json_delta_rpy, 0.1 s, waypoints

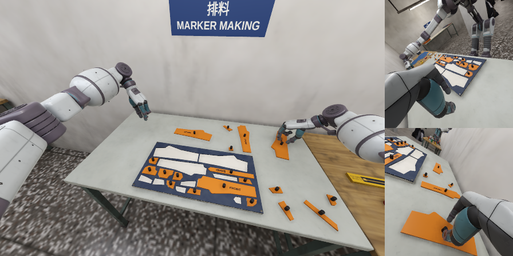R 891 -411 49, 3 7 -100, 41 91 8, 12, tips 21 35 153, 23 81 155, 8 54 93. L 785 424 174, -4 -6 -100, 43 90 -7, 13, tips 21 -35 154, 23 -81 155, 9 -54 92. Base. Camera 220 17 603, 76 15 -63, 20 -98 0

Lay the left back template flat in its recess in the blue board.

{"right": {"position": {"x": 0.7, "y": -0.1, "z": -5.1}, "rotation": {"roll": -0.1, "pitch": 0.1, "yaw": 0.4}, "grip": 0.06, "thumb": {"thumb_x": 0.0, "thumb_y": 4.7, "thumb_z": 0.0}, "index": {"index_x": 0.0, "index_y": -5.5, "index_z": 0.0}, "middle": {"middle_x": 0.2, "middle_y": 0.0, "middle_z": 0.1}}, "left": {"position": {"x": -0.1, "y": 0.3, "z": -1.1}, "rotation": {"roll": -0.4, "pitch": 0.0, "yaw": -0.2}, "thumb": {"thumb_x": -0.1, "thumb_y": -0.1, "thumb_z": 0.0}, "index": {"index_x": -0.1, "index_y": 0.1, "index_z": 0.0}, "middle": {"middle_x": -0.8, "middle_y": -0.1, "middle_z": -0.4}}, "base": {"forward": -0.7, "left": -0.6, "turn_left": 0.0}}
